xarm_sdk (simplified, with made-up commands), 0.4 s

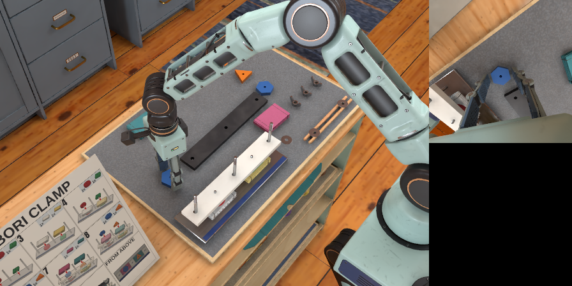R 544 187 43, 0 0 -100, 95 -31 0, 59. Base. Camera -1 648 1064, 40 -47 -79, -75 -66 0
arm.set_servo_cartesian([544.3, 186.8, 42.6, -179.9, 0.2, 72.2])
arm.set_gripper_position(362)
base.move(0.0, 0.0, 0.0)

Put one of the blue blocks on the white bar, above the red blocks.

arm.set_servo_cartesian([544.3, 186.8, 33.6, -180.0, 0.1, 72.2])
base.move(0.0, 0.1, 0.0)
